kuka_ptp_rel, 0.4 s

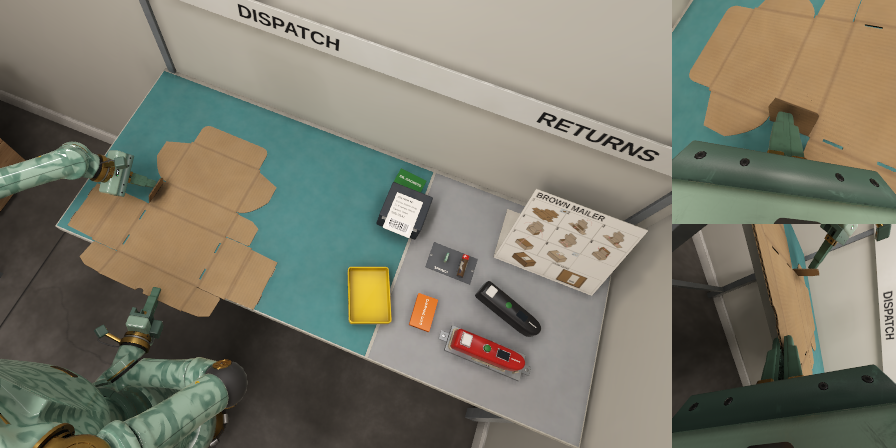R joints 52 24 -120 108 -8 -105 60, 389 -42 18, 93 24 -28, 29 -1 96, 3. L joints 72 25 -85 57 111 -47 -53, 646 113 58, 34 -54 -77, -94 -19 -28, 0. Torso joints 361. Base. Camera 278 -531 1235, 36 10 -93, 38 -92 5

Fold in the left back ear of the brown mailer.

R: PTP_REL {A1 8.09, A2 3.62, A3 4.58, A4 9.76, A5 18.97, A6 8.96, A7 -7.76}
R: GRIP(0.4)
L: PTP_REL {A1 -1.08, A2 -4.60, A3 -1.54, A4 -2.96, A5 -2.51, A6 2.19, A7 -0.42}
L: GRIP(15.0)
